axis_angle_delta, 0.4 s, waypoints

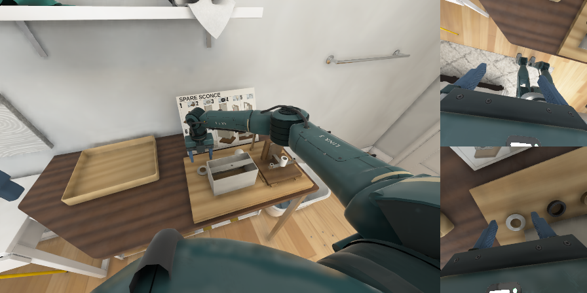R 565 -84 84, 0 0 -100, -10 -100 0, 72. L 311 293 378, 0 0 -100, 0 -100 0, 110. Base. Camera 109 -25 572, 70 -23 -68, -31 -95 0

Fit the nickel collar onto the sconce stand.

right position: -2.9 0.4 0.0; rotation: 0.01 0.01 1.00 16.0
left position: 0.0 0.0 0.0
base: 0.0 0.0 0.0
